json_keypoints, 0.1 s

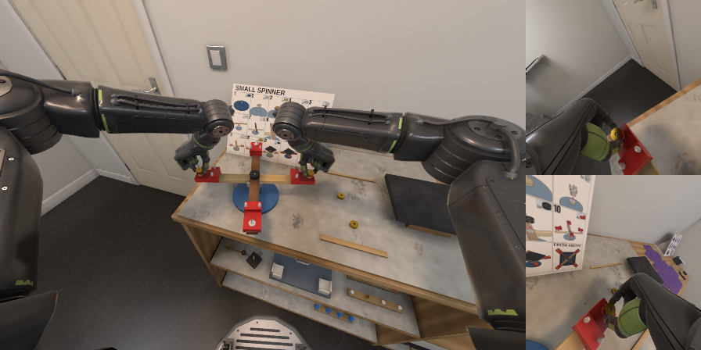R 522 -124 138, 1 0 -100, 39 -92 0, 9, tips 15 31 124, 16 63 126, 7 45 63, -10 43 56, -22 42 51. L 514 232 138, 2 2 -100, -21 -98 -2, 8, tips 15 -31 124, 15 -64 126, 7 -45 63, -10 -43 55, -22 -42 51. Base. Head 3 44. Camera 106 6 513, 72 4 -69, 5 -100 0
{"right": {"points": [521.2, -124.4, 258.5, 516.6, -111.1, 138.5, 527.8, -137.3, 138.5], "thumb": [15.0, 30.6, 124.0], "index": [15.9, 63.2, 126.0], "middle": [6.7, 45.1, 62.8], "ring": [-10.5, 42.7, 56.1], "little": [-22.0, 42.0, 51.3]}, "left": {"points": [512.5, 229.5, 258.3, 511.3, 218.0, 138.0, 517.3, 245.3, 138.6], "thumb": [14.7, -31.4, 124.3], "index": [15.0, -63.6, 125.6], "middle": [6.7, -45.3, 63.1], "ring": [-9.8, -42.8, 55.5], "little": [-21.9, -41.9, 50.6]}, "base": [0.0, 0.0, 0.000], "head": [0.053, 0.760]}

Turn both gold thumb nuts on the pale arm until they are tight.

{"right": {"points": [521.5, -126.2, 257.5, 518.1, -116.2, 137.6, 526.1, -134.5, 137.5], "thumb": [16.7, 46.2, 119.1], "index": [17.5, 49.1, 121.5], "middle": [6.7, 45.2, 62.8], "ring": [-10.2, 42.6, 56.2], "little": [-21.4, 41.2, 51.6]}, "left": {"points": [511.9, 229.2, 258.3, 511.3, 222.2, 138.1, 516.3, 241.6, 138.6], "thumb": [16.7, -55.6, 115.3], "index": [19.0, -39.5, 116.6], "middle": [6.7, -44.6, 62.9], "ring": [-9.9, -43.1, 55.1], "little": [-21.2, -41.1, 51.4]}}
